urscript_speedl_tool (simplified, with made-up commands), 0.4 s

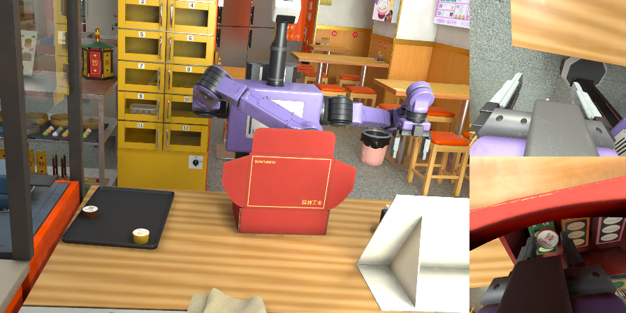R 244 586 1330, 0 100 0, -100 0 -10, 48. L 641 486 1590, 1 100 0, -100 1 -4, 94. Base. Camera 650, 3 32 95, 100 -8 0

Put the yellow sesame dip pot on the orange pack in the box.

right: speedl(in_tool([0.002, 0.161, -0.099, 0.00, 0.00, 0.00]), a=5)
right: rq_move(124)
left: speedl(in_tool([0.000, 0.000, 0.000, 0.00, 0.00, 0.00]), a=5)
left: rq_move(1)
set_base([0.000, 0.000, 0.000])
